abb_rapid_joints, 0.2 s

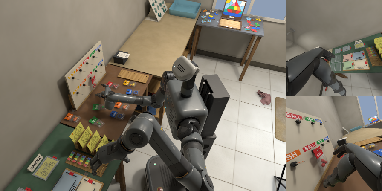R joints 7 13 8 97 118 78 -45, 563 -510 875, 66 -61 -43, -58 -78 22, 87, tips 17 -5 124, 28 98 125, 6 99 125, -17 99 121. L joints 57 97 -3 105 98 -103 31, 467 387 1355, 0 0 -100, -100 0 0, 96, tips 17 13 122, 29 -106 123, 6 -107 125, -18 -107 121. Torso joints 652. Base. Camera 414 777 2098, -11 -69 -71, -99 15 1
T_ROB_R: MoveAbsJ [6.7,12.6,8.4,96.8,117.9,78.3,-44.6], vmax, fine, tool0;
T_ROB_R: g_MoveTo 87.1;
T_ROB_R: Set_thumb [17.0,-5.2,123.8];
T_ROB_R: Set_index [28.3,98.2,124.9];
T_ROB_R: Set_middle [5.6,98.6,124.8];
T_ROB_R: Set_ring [-17.3,98.9,120.9];
T_ROB_L: MoveAbsJ [56.8,97.3,-3.3,105.4,98.2,-103.0,30.6], vmax, fine, tool0;
T_ROB_L: g_MoveTo 96.0;
T_ROB_L: Set_thumb [16.8,12.6,122.0];
T_ROB_L: Set_index [29.1,-106.0,123.5];
T_ROB_L: Set_middle [5.6,-106.9,124.6];
T_ROB_L: Set_ring [-18.0,-107.0,121.0];
Set_torso [652.1];
Set_base [0.0,0.0,0.0];

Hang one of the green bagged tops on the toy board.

T_ROB_R: MoveAbsJ [11.9,12.3,7.2,96.6,121.4,90.5,-59.0], vmax, fine, tool0;
T_ROB_R: g_MoveTo 87.2;
T_ROB_R: Set_thumb [17.1,-5.1,123.9];
T_ROB_R: Set_index [28.0,98.4,124.9];
T_ROB_R: Set_middle [5.6,98.3,124.7];
T_ROB_R: Set_ring [-17.2,99.0,120.9];
T_ROB_L: MoveAbsJ [57.0,97.1,-3.5,105.2,98.0,-103.1,30.5], vmax, fine, tool0;
